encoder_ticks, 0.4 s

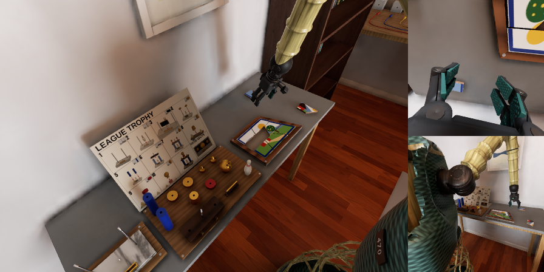R joints 141 29 -30 116 -27 3 18, 580 -640 81, 27 -19 -95, 52 85 -2, 78. Torso joints 668. Camera 421 223 755, 35 -58 -74, -90 -44 -8
3649,2375,1708,3372,1739,2085,2255,78,668

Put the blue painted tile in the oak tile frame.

3604,2362,1714,3289,1544,2028,2052,82,668
